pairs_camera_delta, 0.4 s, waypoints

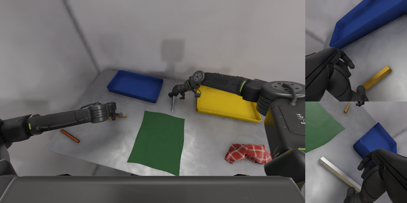R 149 -19 715, 0 58 81, -98 -15 10, 26, tips 13 13 90, 13 65 92, 5 37 63, -8 34 56, -18 33 50. L -216 69 651, 0 58 82, 12 81 -58, 26, tips 13 -12 90, 13 -65 92, 5 -37 63, -9 -34 55, -18 -33 50. Base. Head 0 54. Camera 1476, 0 -58 -81

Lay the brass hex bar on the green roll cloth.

R: position x=-13 y=+21 z=+28 rotation rx=-0.2 ry=-0.6 rz=-0.8 grip=-1 thumb thumb_x=+0 thumb_y=+0 thumb_z=+0 index index_x=+0 index_y=+0 index_z=+0 middle middle_x=+0 middle_y=-1 middle_z=-1 ring ring_x=+0 ring_y=+0 ring_z=+0 little little_x=+0 little_y=+0 little_z=+0 | L: position x=-15 y=+25 z=+25 grip=-1 thumb thumb_x=+0 thumb_y=+0 thumb_z=+0 index index_x=+0 index_y=+0 index_z=+0 middle middle_x=+0 middle_y=+0 middle_z=+0 ring ring_x=+0 ring_y=+0 ring_z=+0 little little_x=+1 little_y=+0 little_z=+0 | base forward=+0 left=+0 turn_left=+0.0
